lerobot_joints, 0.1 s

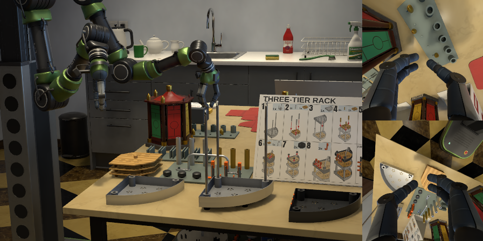R joints 22 2 136 -24 -104 -155, 404 -397 263, 0 0 -100, -49 87 0, 19, tips 0 -18 145, 12 18 147, -12 17 146. L joints -2 19 92 -29 -90 -130, 606 243 148, -5 -6 -100, 60 80 -8, 16, tips 0 17 146, 12 -16 147, -12 -16 147. Torso joints 686. Base. Camera 1209 -2120 639, -29 93 -22, 96 29 -2
{"right_j1.pos": 21.9, "right_j2.pos": 2.4, "right_j3.pos": 136.3, "right_j4.pos": -24.4, "right_j5.pos": -104.1, "right_j6.pos": -154.6, "right_grip.pos": 15, "right_thumb_x.pos": 0.0, "right_thumb_y.pos": -18.1, "right_thumb_z.pos": 145.1, "right_index_x.pos": 11.5, "right_index_y.pos": 17.7, "right_index_z.pos": 146.7, "right_middle_x.pos": -11.5, "right_middle_y.pos": 17.4, "right_middle_z.pos": 146.3, "left_j1.pos": -2.5, "left_j2.pos": 19.5, "left_j3.pos": 91.9, "left_j4.pos": -28.9, "left_j5.pos": -89.6, "left_j6.pos": -130.3, "left_grip.pos": 12, "left_thumb_x.pos": 0.0, "left_thumb_y.pos": 16.8, "left_thumb_z.pos": 145.7, "left_index_x.pos": 11.5, "left_index_y.pos": -15.9, "left_index_z.pos": 147.0, "left_middle_x.pos": -11.5, "left_middle_y.pos": -15.9, "left_middle_z.pos": 146.7, "t1.pos": 686.0, "forward.pos": 0.0, "left.pos": 0.0, "turn_left.pos": 0.0}

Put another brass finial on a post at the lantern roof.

{"right_j1.pos": 21.9, "right_j2.pos": 2.4, "right_j3.pos": 136.4, "right_j4.pos": -24.4, "right_j5.pos": -104.1, "right_j6.pos": -154.6, "right_grip.pos": 15, "right_thumb_x.pos": 0.0, "right_thumb_y.pos": -18.2, "right_thumb_z.pos": 145.0, "right_index_x.pos": 11.5, "right_index_y.pos": 17.8, "right_index_z.pos": 146.6, "right_middle_x.pos": -11.5, "right_middle_y.pos": 17.5, "right_middle_z.pos": 146.3, "left_j1.pos": -1.0, "left_j2.pos": 24.4, "left_j3.pos": 74.6, "left_j4.pos": -32.4, "left_j5.pos": -82.6, "left_j6.pos": -115.8, "left_grip.pos": 13, "left_thumb_x.pos": 0.0, "left_thumb_y.pos": 17.4, "left_thumb_z.pos": 145.3, "left_index_x.pos": 11.5, "left_index_y.pos": -15.9, "left_index_z.pos": 147.1, "left_middle_x.pos": -11.5, "left_middle_y.pos": -16.2, "left_middle_z.pos": 146.2, "t1.pos": 686.0, "forward.pos": 0.0, "left.pos": 0.0, "turn_left.pos": 0.0}
